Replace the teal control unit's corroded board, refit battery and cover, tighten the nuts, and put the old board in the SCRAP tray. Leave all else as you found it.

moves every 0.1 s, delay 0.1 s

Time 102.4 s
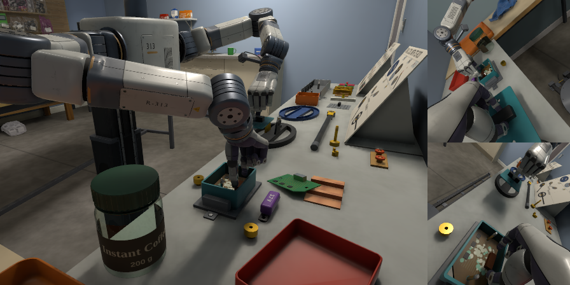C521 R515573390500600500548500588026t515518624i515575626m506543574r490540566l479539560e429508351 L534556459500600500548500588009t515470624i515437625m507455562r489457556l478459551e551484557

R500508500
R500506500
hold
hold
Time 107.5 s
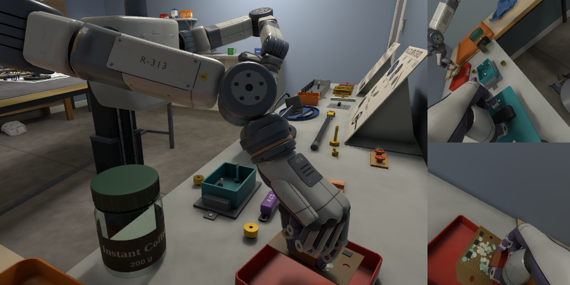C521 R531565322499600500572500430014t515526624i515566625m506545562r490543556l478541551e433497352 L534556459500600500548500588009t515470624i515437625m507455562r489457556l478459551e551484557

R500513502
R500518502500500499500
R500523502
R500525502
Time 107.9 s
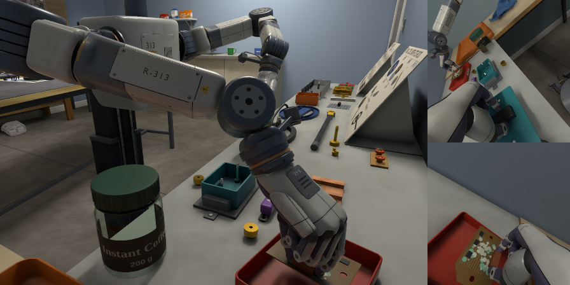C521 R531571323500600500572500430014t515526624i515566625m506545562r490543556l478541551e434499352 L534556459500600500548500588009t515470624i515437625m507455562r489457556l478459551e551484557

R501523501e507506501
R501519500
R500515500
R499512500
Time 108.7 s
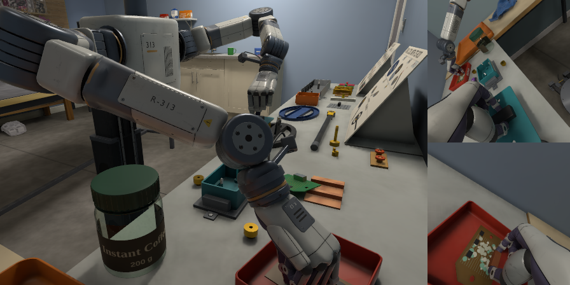C521 R531581324501600500572500430014t515526624i515566625m506545562r490543556l478541551e437503352 L534556459500600500548500588009t515470624i515437625m507455562r489457556l478459551e551484557

R500498499
hold
hold
hold
hold
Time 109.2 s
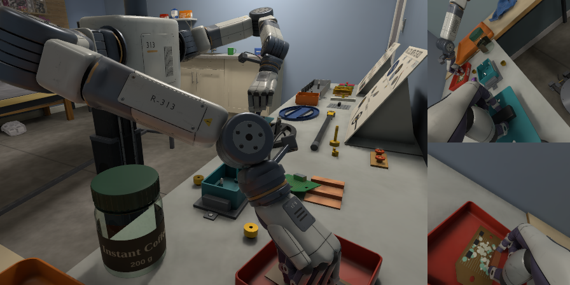C521 R531581323500600500572500430014t515526624i515566625m506545562r490543556l478541551e436503352 L534556459500600500548500588009t515470624i515437625m507455562r489457556l478459551e551484557

R500497500
hold
hold
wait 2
R500503500t501518495i503483495
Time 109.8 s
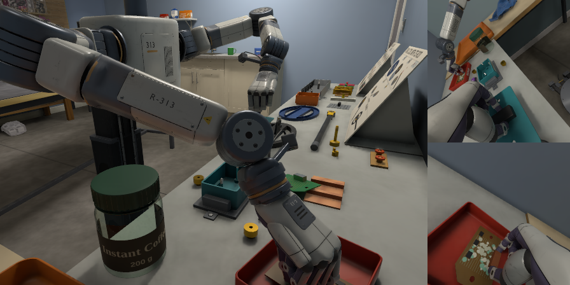C521 R531580323500600500572500430014t515526624i515566625m506545562r490543556l478541551e436503352 L534556459500600500548500588009t515470624i515437625m507455562r489457556l478459551e551484557

Rt500502500i500498500
Rt500498500i500502500
Rt500496500i500504500
Rt500492500i500508500m500499502r500499502l500499501
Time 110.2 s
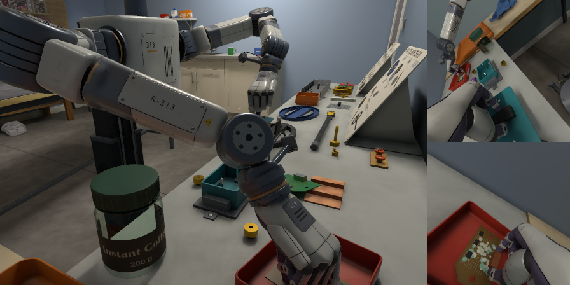C521 R531581323500600500572500430018t515524624i515568626m506545563r490543556l478541551e436503352 L534556459500600500548500588009t515470624i515437625m507455562r489457556l478459551e551484557

Ri500508500m500498506r500498504l500499503
Rt500497500i500504500m500498507r500497505l500499503
Rm500499507r500499506l501499505
Rm500500505
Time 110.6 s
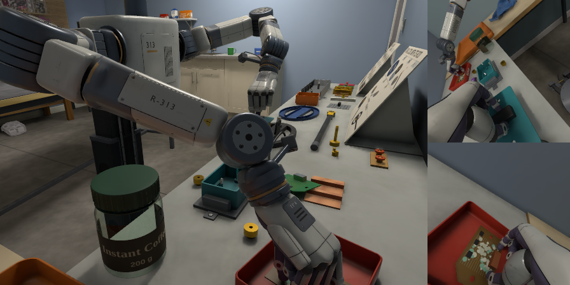C521 R531581323500600500572500430027t514518624i515576626m506543569r490540561l478540554e436503352 L534556459500600500548500588009t515470624i515437625m507455562r489457556l478459551e551484557

R500499501m500501504r500500504l500500503
R500495501l500500502
R500488501500499499500
R501481505500495499500r500500501
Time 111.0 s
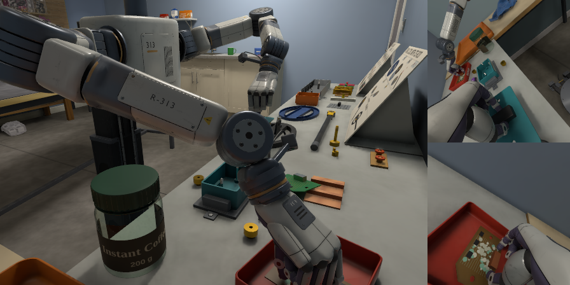C521 R531580324500600500572500430027t514518624i515576626m506544574r490540565l478540558e436503352 L534556459500600500548500588009t515470624i515437625m507455562r489457556l478459551e551484557

R503476513499487499500l500500501
R506476524498476500500 Lt502489497i501510497
R509478537498463500500
R511480546497454499500e494496499
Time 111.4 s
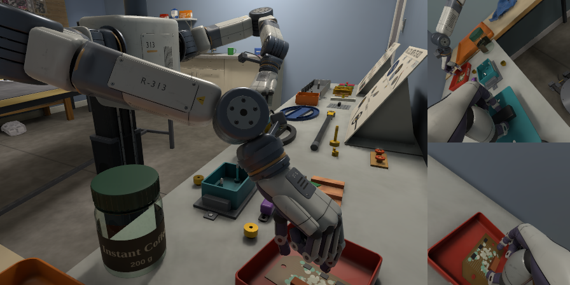C521 R533571330501600499585498448027t514518624i515576626m506544574r490540566l478540559e433500352 L534556459500600500548500588009t516470624i515437625m507455562r489457556l478459551e551484557

R512485551497450499500
R513489553496449500500
R514494555496446501500e518520503 Le500500499
R514497558496443501500e528523505
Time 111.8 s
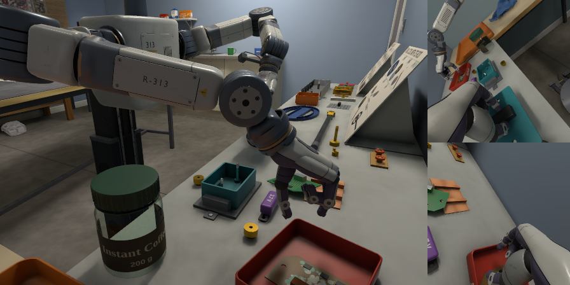C521 R538565349503600495599497512027t514518624i515576626m506544574r490540566l478540559e432500352 L534556459500600500548500588009t516470624i515437625m507455562r489457556l478459551e551484557

R514500560496442501500e537518510
R515501562495441502500
R516502562494442502500
R515505562493442503500e561506530
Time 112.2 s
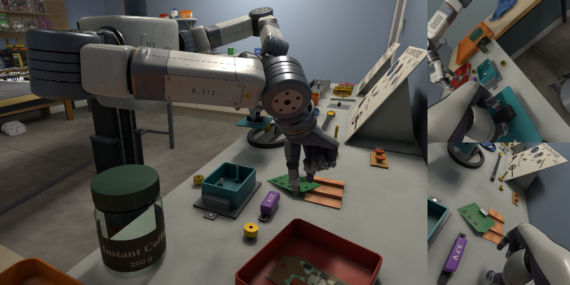C521 R545565372506599492562503579027t514518624i515576626m506544574r490540566l478540559e446507355 L534556459500600500548500588009t516470624i515437625m507455562r489457556l478459551e551484557

R515509559493442504500e563504539
R514513557492443504500e563503546
R512516552493448504500e557505549
R510515544494456504500e547504548
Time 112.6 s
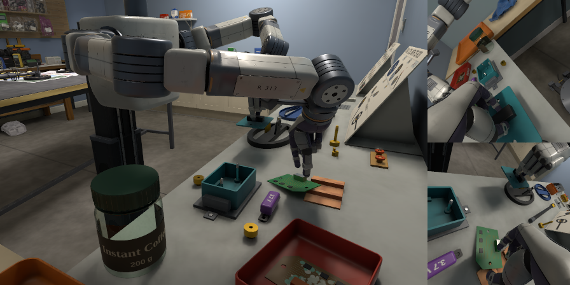C521 R551569395509599488489513599027t514518624i515576626m506544574r490540566l478540559e471510368 L534557459500600500548500588009t516470624i515437625m507455562r489457556l478459551e551484557

R507511531495469503500
R504508520497480502500 Lt500490497i502511497
R502504508498490501500
hold
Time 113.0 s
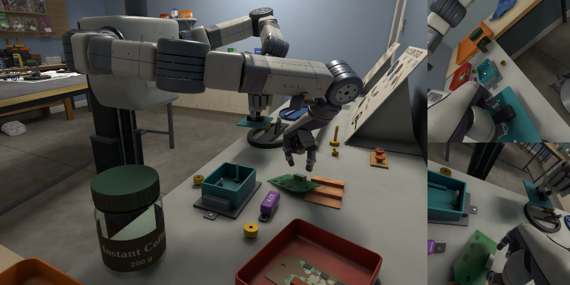C521 R554573407510599486451517586027t514518624i515576626m506544574r490540566l478540559e485511383 L534556460500600500548500588009t516470624i515437625m507455562r489457556l478459551e551484557

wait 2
Rt500499500i500501500
R500501500t500498500i500502500
R501504500
R501508499500501501500
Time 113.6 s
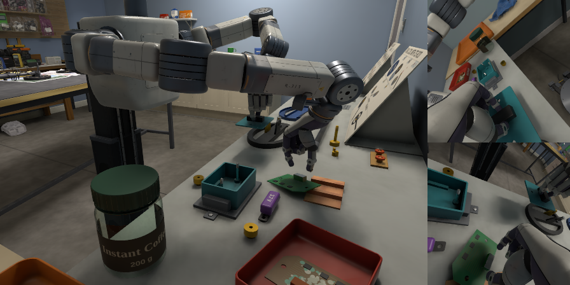C521 R554573407510598486450517585028t514517624i515577626m506544574r490540566l478540559e487511384 L534556459500600500548500588009t516470624i516437625m507455562r489457556l478459551e551484557

R501511499
R501513499500501501500
R502512499
R501509499
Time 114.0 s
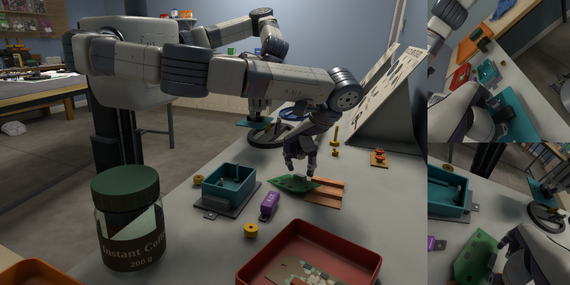C521 R555577406509599486451517586029t514516624i515577626m506544574r490540566l478540559e487514386 L534556459500600500548500588009t516470624i516437625m507455562r489457556l478459551e551484557

R501506499
hold
R500501500
hold
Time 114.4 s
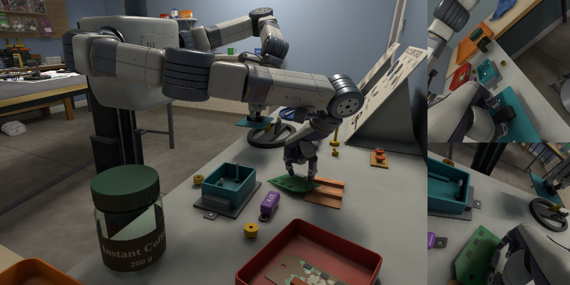C521 R555580406509599486451517586029t514516624i515578626m506544574r490540566l478540559e488515387 L534556459500600500548500588009t516470624i516437625m507455562r489457556l478459551e551484557

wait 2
Rt500506500i500494500
hold
Ri500494500
Rt500504500i500494500
